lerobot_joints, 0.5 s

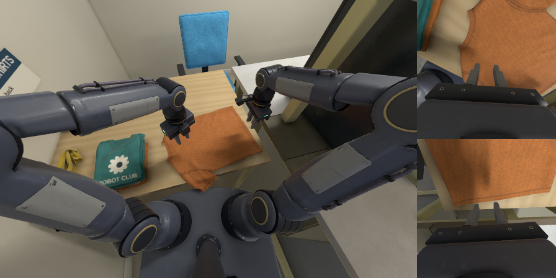R joints 3 14 9 104 -24 66 -85, 415 -232 93, 0 0 -100, 98 21 0, 33. L joints -37 16 -4 111 -17 66 81, 346 72 111, -1 0 -100, 63 -77 0, 31. Torso joints 386. Base. Head -5 58. Camera 41 -6 585, 53 -5 -85, -9 -100 0
{"right_j1.pos": 2.7, "right_j2.pos": 14.1, "right_j3.pos": 9.2, "right_j4.pos": 104.5, "right_j5.pos": -24.2, "right_j6.pos": 66.0, "right_j7.pos": -85.1, "right_grip.pos": 30, "left_j1.pos": -36.8, "left_j2.pos": 15.7, "left_j3.pos": -3.9, "left_j4.pos": 110.6, "left_j5.pos": -17.0, "left_j6.pos": 66.2, "left_j7.pos": 81.0, "left_grip.pos": 29, "t1.pos": 386.1, "forward.pos": 0.0, "left.pos": 0.0, "turn_left.pos": 0.0, "pan.pos": -4.9, "tilt.pos": 58.0}

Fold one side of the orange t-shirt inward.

{"right_j1.pos": 1.3, "right_j2.pos": 20.8, "right_j3.pos": 9.5, "right_j4.pos": 96.6, "right_j5.pos": -25.0, "right_j6.pos": 67.6, "right_j7.pos": -84.7, "right_grip.pos": 32, "left_j1.pos": -30.4, "left_j2.pos": 21.5, "left_j3.pos": -3.3, "left_j4.pos": 101.8, "left_j5.pos": -18.0, "left_j6.pos": 67.4, "left_j7.pos": 52.9, "left_grip.pos": 31, "t1.pos": 386.0, "forward.pos": 0.0, "left.pos": 0.1, "turn_left.pos": 0.0, "pan.pos": -4.9, "tilt.pos": 58.0}
